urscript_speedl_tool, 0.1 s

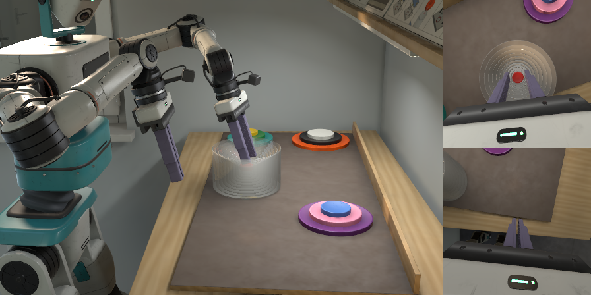R -105 432 1116, 25 97 -2, -10 0 -100, 5. L 59 504 1428, 28 96 -10, -33 0 -95, 43. Base. Camera 603, -1 32 95, 100 2 0

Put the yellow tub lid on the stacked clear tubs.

speedl(in_tool([0.000, 0.000, 0.000, 0.00, 0.00, 0.00]), a=5) # right
rq_move(240) # right
speedl(in_tool([0.016, 0.001, -0.052, 0.00, 0.00, 0.00]), a=5) # left
rq_move(156) # left
set_base([0.000, 0.000, 0.00])
